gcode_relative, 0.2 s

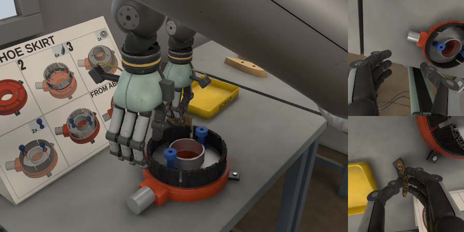R 540 -125 48, 1 7 -100, 20 98 7, 7, tips 0 -12 145, 23 7 147, 0 12 146, -23 8 147. L 430 201 191, 1 -1 -100, -1 -100 1, 59, tips 0 39 145, 23 -37 146, 0 -38 147, -23 -38 146. Base. Camera 121 671 593, 40 -75 -53, -88 -48 0

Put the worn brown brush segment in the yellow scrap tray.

T1 G91 G1 X0.0 Y0.0 Z0.0 A0.0 B0.0 C0.0 S0.0
T1 M100 (thumb) 0.0 9.6 -4.5
T1 M100 (index) 0.0 -4.3 -2.8
T1 M100 (middle) 0.0 -4.6 -1.3
T1 M100 (ring) 0.0 -3.4 -1.0
T2 G91 G1 X0.0 Y0.0 Z0.0 A0.0 B0.0 C0.0 S60.2
